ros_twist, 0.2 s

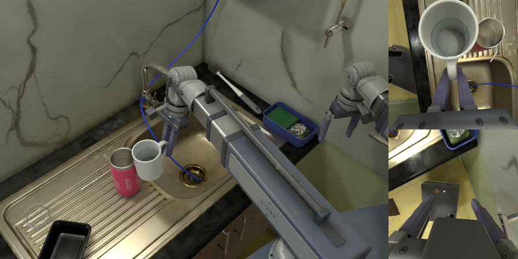R 456 -137 1022, 0 0 -100, 0 -100 0, 80. L 504 374 1031, -14 23 -96, 87 49 -1, 14. Camera -231 481 1921, 66 -17 -74, -23 -97 2

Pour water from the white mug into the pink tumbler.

right_twist: {linear: {x: 0.001, y: -0.002, z: -0.001}, angular: {x: 0.00, y: 0.00, z: 0.00}}
right_gripper: {position: 0.080}
left_twist: {linear: {x: 0.200, y: -0.103, z: -0.023}, angular: {x: -0.42, y: -0.23, z: -0.19}}
left_gripper: {position: 0.000}
